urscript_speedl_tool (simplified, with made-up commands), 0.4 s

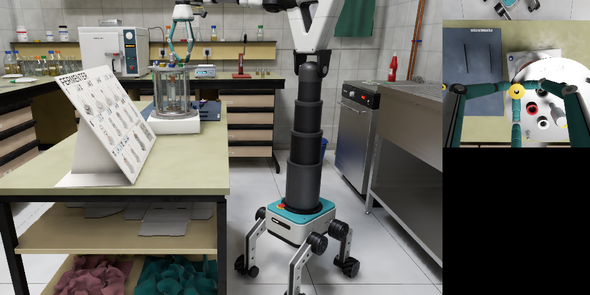R -147 66 1381, 0 100 0, -50 0 -86, 22, tips 0 -16 198, 15 9 199, -15 9 198. Base. Camera 1157, 0 30 95, 100 0 0

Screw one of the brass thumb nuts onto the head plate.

speedl(in_tool([0.000, 0.000, 0.004, 0.00, 0.00, 0.00]), a=5)
rq_move(245)
set_thumb([0.000, 0.000, 0.000])
set_index([0.000, 0.000, 0.000])
set_middle([0.000, 0.000, 0.000])
set_base([0.000, 0.000, 0.000])
